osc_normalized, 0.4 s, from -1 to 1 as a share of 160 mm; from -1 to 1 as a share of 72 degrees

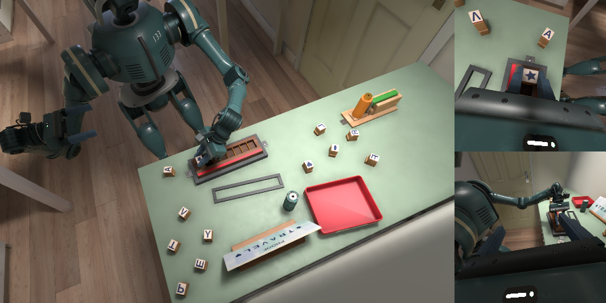R 282 -284 279, 24 96 -12, 97 -23 10, 110. L 505 -66 76, -16 -61 -77, -97 26 -1, 29. Base. Camera 938 -208 884, -42 26 -87, 61 79 -7

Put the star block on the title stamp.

[0.000, 0.000, 0.000, 0.000, 0.000, 0.000, -1.00, 0.001, -0.001, -0.052, 0.000, 0.000, 0.000, 0.58, 0.000, 0.000, 0.000]
